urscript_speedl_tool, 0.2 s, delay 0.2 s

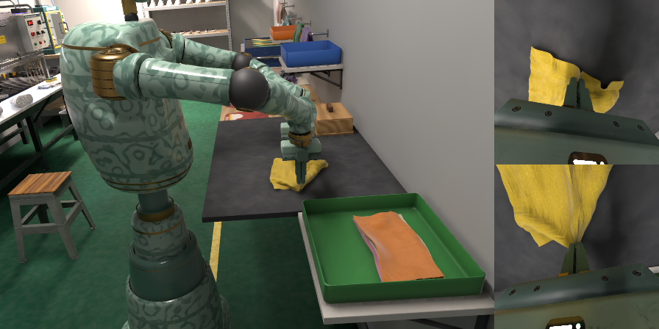R 124 542 1049, -1 100 -1, 100 1 1, 2. L 138 552 1234, 1 100 0, 100 -1 -7, 3. Base. Camera 583, -3 42 91, 100 7 0

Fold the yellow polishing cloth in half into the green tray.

speedl(in_tool([-0.001, 0.006, -0.116, 0.00, 0.00, 0.00]), a=5) # right
rq_move(255) # right
speedl(in_tool([0.001, 0.005, -0.129, 0.00, 0.00, 0.00]), a=5) # left
rq_move(242) # left
set_base([0.000, 0.000, 0.00])
